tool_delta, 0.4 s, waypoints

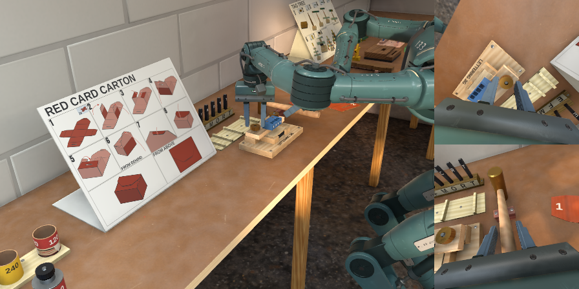R 227 578 1324, -59 68 43, 59 0 81, 40. L 91 533 1146, 0 100 0, -99 0 13, 34. Base. Camera 613, -2 47 88, 100 4 0

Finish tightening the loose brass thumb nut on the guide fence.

R500500501500501500500 L500500509500500486500 B500500500
